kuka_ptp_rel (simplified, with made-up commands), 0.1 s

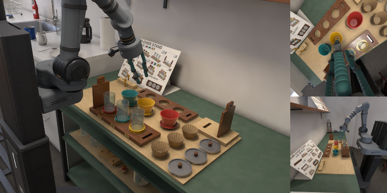R joints 90 -90 1 132 -6 28 -8, 409 -150 1027, 39 1 -92, 2 -100 -1, 48. Torso joints 769. Base. Camera -358 -974 1500, 62 63 -46, 73 -68 5

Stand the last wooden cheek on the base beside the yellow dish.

PTP_REL {A1 1.23, A2 3.21, A3 2.50, A4 -2.77, A5 4.89, A6 -0.13, A7 -8.59}
